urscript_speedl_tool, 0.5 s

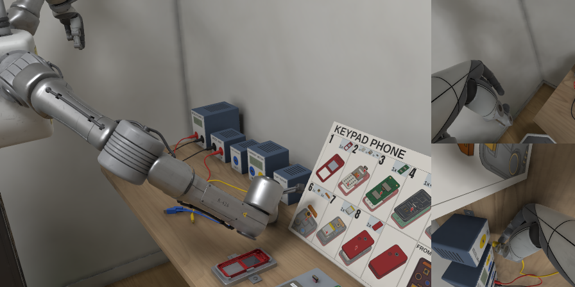R 102 628 1126, 9 2 100, -4 100 -2, 0, tips 17 42 134, 18 60 135, 7 49 68, -11 47 60. L -455 238 1481, 8 100 -3, 12 -4 -99, 10, tips 17 -32 122, 18 -69 123, 7 -47 80, -11 -43 71. Base. Camera 670, -3 38 92, 100 8 0

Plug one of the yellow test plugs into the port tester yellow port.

speedl(in_tool([0.003, 0.001, 0.003, 0.01, -0.01, 0.01]), a=5) # right
rq_move(255) # right
set_thumb([0.000, 0.000, -0.001]) # right
set_index([-0.001, 0.002, 0.000]) # right
set_middle([0.000, 0.000, 0.000]) # right
set_ring([0.000, 0.000, 0.000]) # right
speedl(in_tool([-0.001, 0.000, 0.000, 0.00, 0.00, 0.00]), a=5) # left
rq_move(231) # left
set_thumb([0.000, 0.000, 0.000]) # left
set_index([0.000, 0.000, 0.000]) # left
set_middle([0.000, 0.000, 0.000]) # left
set_ring([0.000, 0.000, 0.000]) # left
set_base([0.000, 0.000, 0.000])
